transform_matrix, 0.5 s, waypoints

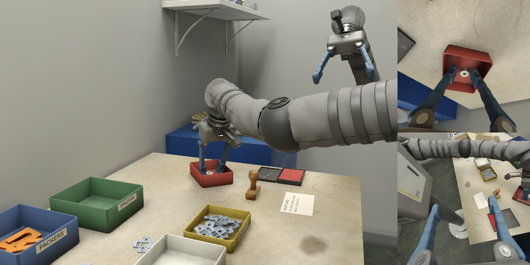R 333 -202 320, -5 80 -60, 99 -5 -14, 124. L 675 -96 32, 23 -21 -95, 69 73 0, 37. Camera 261 831 399, 43 -87 -24, -90 -44 -1
right matrix: 0.141 0.989 -0.047 0.333 0.603 -0.048 0.797 -0.202 0.785 -0.140 -0.603 0.320; gripper: 0.124
left matrix: -0.691 0.685 0.231 0.675 0.652 0.728 -0.211 -0.096 -0.313 0.005 -0.950 0.032; gripper: 0.037

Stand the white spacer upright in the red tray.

right matrix: 0.141 0.989 -0.047 0.333 0.603 -0.048 0.796 -0.202 0.785 -0.140 -0.603 0.320
left matrix: -0.691 0.685 0.230 0.666 0.651 0.728 -0.215 -0.088 -0.315 0.001 -0.949 0.126; gripper: 0.074
